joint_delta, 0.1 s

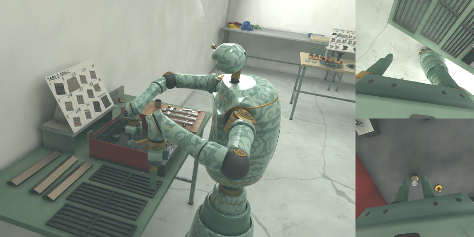R joints 93 24 -105 83 112 -85 102, 527 -121 54, 0 0 -100, -29 -96 0, 30. L joints 114 83 -96 119 138 -121 79, 382 399 237, -1 0 -100, 0 -100 0, 110. Torso joints 309. Base. Camera 346 1386 925, -2 -91 -42, -100 -2 10

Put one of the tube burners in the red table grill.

R510503501508511491506500 L500501500501500500500500 B500500500
